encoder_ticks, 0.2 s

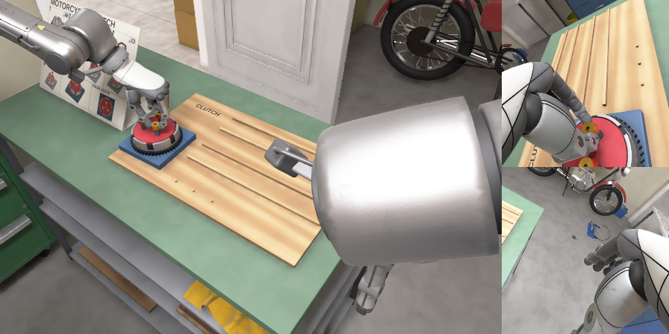R joints 82 93 -57 115 -93 75 -135, 535 -318 304, 0 0 -100, 100 0 0, 104, tips 9 -10 133, 25 112 135, 7 113 135, -11 113 131. L joints 89 87 -105 125 85 -26 9, 568 300 94, 0 0 -100, -67 75 0, 4, tips 16 -36 134, 17 -65 135, 7 -48 68, -11 -47 60. Torso joints 586. Camera 283 -391 659, 45 55 -71, 76 -65 -2
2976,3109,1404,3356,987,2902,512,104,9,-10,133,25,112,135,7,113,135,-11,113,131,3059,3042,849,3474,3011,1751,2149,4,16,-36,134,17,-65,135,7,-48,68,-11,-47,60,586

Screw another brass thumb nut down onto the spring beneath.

2976,3107,1403,3355,985,2902,513,104,9,-10,133,25,112,135,7,113,135,-11,113,131,3000,3015,978,3383,3338,1647,1714,0,17,-54,128,19,-47,128,7,-48,68,-11,-47,60,587
